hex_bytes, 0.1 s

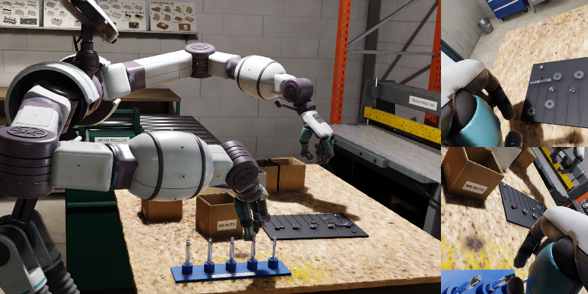R 108 522 1363, 19 98 3, 35 -10 93, 6, tips 24 40 133, 27 77 135, 9 54 92. L 330 450 1871, -3 100 2, -72 -4 69, 7, tips 24 -39 133, 27 -78 135, 9 -54 93. Base. Camera 615, 1 21 98, 100 -4 0

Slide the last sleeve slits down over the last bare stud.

800800800800800800F398008008008008008008008008008256B882F8007E58D3F0B800800800800800800800800800800800800
